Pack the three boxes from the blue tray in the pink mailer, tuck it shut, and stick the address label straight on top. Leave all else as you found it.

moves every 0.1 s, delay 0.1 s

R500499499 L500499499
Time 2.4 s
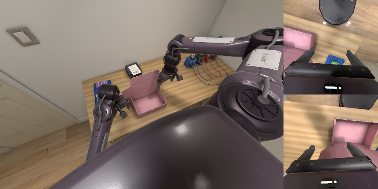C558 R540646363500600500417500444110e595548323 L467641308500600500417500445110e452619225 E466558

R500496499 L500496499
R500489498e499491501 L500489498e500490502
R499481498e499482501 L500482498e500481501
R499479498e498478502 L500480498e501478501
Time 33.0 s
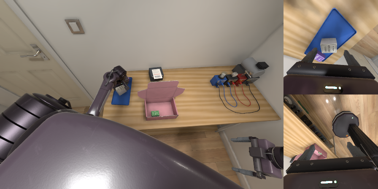C558 R601634257468594513462500407110e617548178 L457672378484597519415497447091e437618283 E527558

L495512509500496497500
hold
L500500499
hold
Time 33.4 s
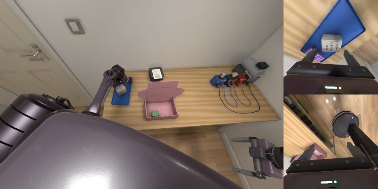C558 R601634257468594513462500407110e617547177 L454678384487598517419500441091e439617288 E527558

L500502500
L499513500
L499524499500499500497
L499527499
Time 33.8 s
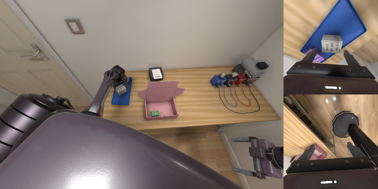C558 R601634257468594513462500407110e617548177 L454682384487598517419500441091e438616289 E527558

L500525499
L499516499
L499507499500500499497
L500502499
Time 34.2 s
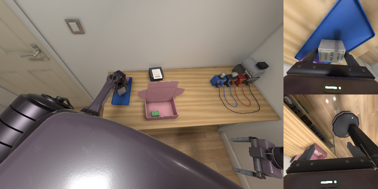C558 R601634257468594513462500407110e617548177 L454691384486598517420499440088e437616290 E527558

L500501499500500500497
hold
L499499500500500500497
hold
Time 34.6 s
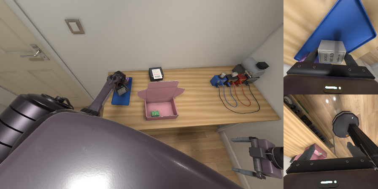C558 R601634257468594513462500407110e617548177 L454692384487598517420500440082e438616291 E527558

L499499499500500500497
hold
L499500499501500500497
hold
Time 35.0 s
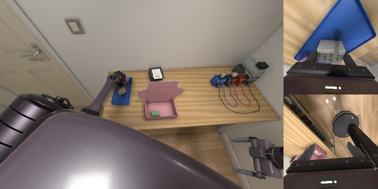C558 R601634257468594513462500407110e617548177 L454691384487598517420500440076e438616291 E527558

hold
L500500499500500500497
L500497499
L500484498500501500500
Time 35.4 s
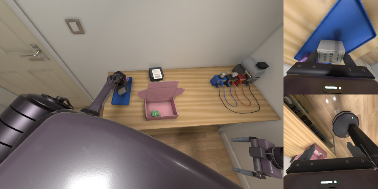C558 R601634257468594513462500407110e617548177 L454691384486597518420500440074e437616290 E527558

L502469495499502500500
L508463484497505502500
L513464471496508504500
L515469461496509504500
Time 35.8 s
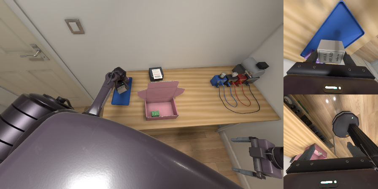C558 R601634257468594513462500407110e617548177 L458677377485598515415495447074e439618283 E527558

L515474456497509503500
L515479454497508502500
L517482454497508501500
L521485455498509500500e508503468
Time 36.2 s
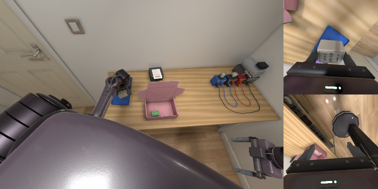C558 R601634257468594513462500407110e617548178 L465667358484598514410491458074e440621268 E527558

L526488456498509499500
L533492461499509498500
L540495467500510497500
L545498476500510497500
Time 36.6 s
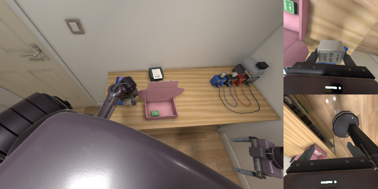C558 R601634258468594513462500407110e617548178 L480663341488598515404493472074e441621258 E527558

L549501485501509497500
L551504494502508497500
L551506501502507496500
L550509507502506497500
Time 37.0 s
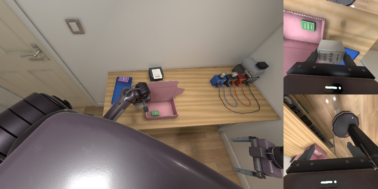C558 R601634258468594513462500407110e617548178 L499664337493598519402497483074e440621263 E527558

L549512511502506498500
L540514512501505498500
L529513511501504498500
L515507506
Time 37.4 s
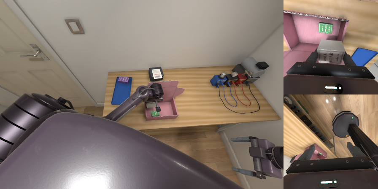C558 R600634257468594513462500407110e617548178 L518670341497598521400499491074e447620277 E527558

L504502502
hold
hold
L505514501500501499500
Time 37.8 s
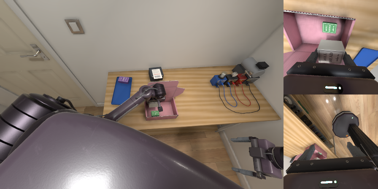C558 R600633257468594513462500407110e617548178 L521671342498598522400500492074e449620281 E527558

L510530503500502500500
L506537503e501493522
L501536502e499494518
L498529500
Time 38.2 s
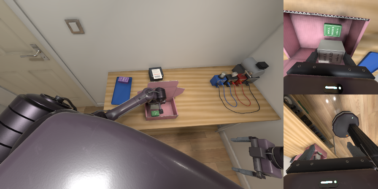C558 R600634257468594513462500407110e617548178 L524684344498598522400499494074e449618287 E527558

L498519499500500499509
L499509499
L499503499
hold
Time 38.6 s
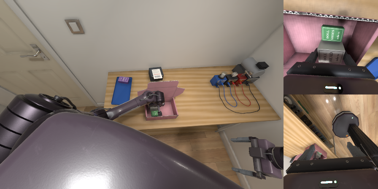C558 R600634257468594513462500407110e617548178 L524692344499598521400500493083e449617290 E527558

hold
hold
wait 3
L499481499
L498462499
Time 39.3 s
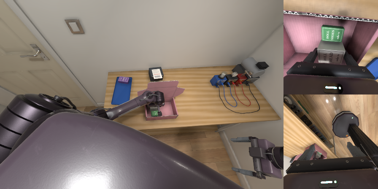C558 R600634257468594513462500407110e617548178 L524691343498598521400500494083e448618289 E527558

L493454496500498500500
L484454493500495500497
L469464489499492500500
L454477487498490500500
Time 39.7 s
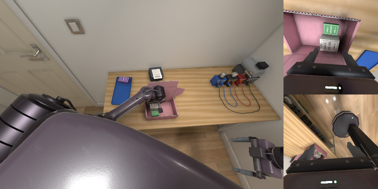C558 R600634257468594513462500407110e617548178 L521673342499598522400501490083e447620281 E527558

L447486487498489501497
L444489491499488502500
L443490497499486503497
L444491504498485504500
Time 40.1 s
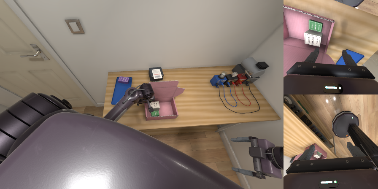C558 R600634257468594513462500407110e617548178 L500665337495598519403500474078e440621265 E527558

L446490513499484504500
L449490521500482505500e506501502
L455489531500482505500e508502518
L463489540500482504500e506501532
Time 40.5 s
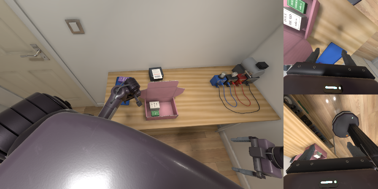C558 R601634258468594513462500407110e617548178 L475661345484598515415494448075e441621262 E527558

L471489546501482504500e504499542
L477490549502483504500e502495547
L483491550503484503500e502492550
L488491552503485502500e503488551
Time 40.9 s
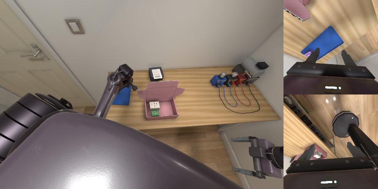C558 R601634257468594513462500407110e617548178 L463656365475596510432490428075e443619281 E527558

L491492552503485501500
L493494553503485500500
L495496553503485498500
L497498553503485497500
